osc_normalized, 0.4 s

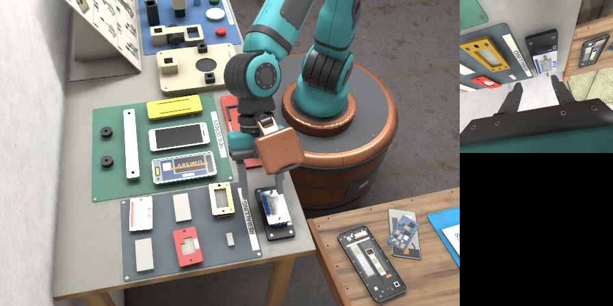R 702 -147 75, 58 20 -79, -34 94 0, 58. Camera 1170 -135 772, -62 -10 -78, -17 99 0

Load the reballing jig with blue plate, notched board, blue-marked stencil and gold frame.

[-0.025, -0.347, -0.087, -0.008, 0.014, -0.028, -0.06]
